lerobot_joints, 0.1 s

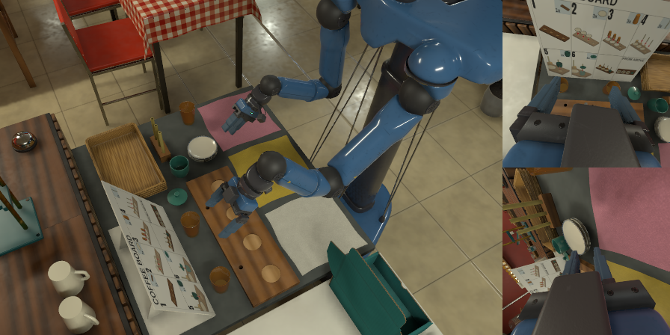R joints -3 -15 137 -2 -74 92, 477 -205 879, 74 0 -67, -67 0 -74, 29. L joints 2 41 102 5 -101 -4, 715 217 1063, 67 -6 -74, -9 -100 0, 94. Torso joints 588. Base. Camera 949 785 2130, -30 -51 -81, -88 47 3
{"right_j1.pos": -2.7, "right_j2.pos": -15.0, "right_j3.pos": 136.9, "right_j4.pos": -2.1, "right_j5.pos": -73.9, "right_j6.pos": 92.3, "right_grip.pos": 31, "left_j1.pos": 1.8, "left_j2.pos": 40.5, "left_j3.pos": 101.9, "left_j4.pos": 4.6, "left_j5.pos": -100.6, "left_j6.pos": -4.3, "left_grip.pos": 100, "t1.pos": 587.9, "forward.pos": 0.0, "left.pos": 0.0, "turn_left.pos": 0.0}

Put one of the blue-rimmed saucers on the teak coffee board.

{"right_j1.pos": -2.5, "right_j2.pos": -14.6, "right_j3.pos": 135.9, "right_j4.pos": -2.0, "right_j5.pos": -73.4, "right_j6.pos": 92.2, "right_grip.pos": 31, "left_j1.pos": 1.8, "left_j2.pos": 40.5, "left_j3.pos": 101.9, "left_j4.pos": 4.6, "left_j5.pos": -100.5, "left_j6.pos": -4.3, "left_grip.pos": 100, "t1.pos": 587.8, "forward.pos": -0.1, "left.pos": 0.0, "turn_left.pos": 0.0}
